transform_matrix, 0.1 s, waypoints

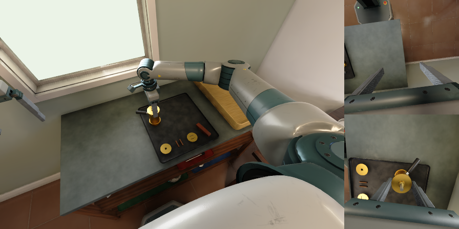R 636 -166 113, 0 0 -100, 100 -6 0, 69. L 640 335 288, 0 0 -100, 0 100 0, 128. Base. Head -26 52. Camera 125 -34 730, 56 -27 -79, -44 -90 0
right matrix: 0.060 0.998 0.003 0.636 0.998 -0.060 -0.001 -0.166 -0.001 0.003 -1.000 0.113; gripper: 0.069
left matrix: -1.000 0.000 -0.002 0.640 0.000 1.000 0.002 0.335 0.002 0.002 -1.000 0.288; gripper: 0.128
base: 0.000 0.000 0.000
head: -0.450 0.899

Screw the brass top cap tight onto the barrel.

right matrix: 0.611 0.791 0.002 0.635 0.791 -0.611 -0.002 -0.167 -0.001 0.003 -1.000 0.106; gripper: 0.058
left matrix: -1.000 0.000 -0.001 0.640 0.000 1.000 0.001 0.335 0.001 0.001 -1.000 0.288
head: -0.440 0.894
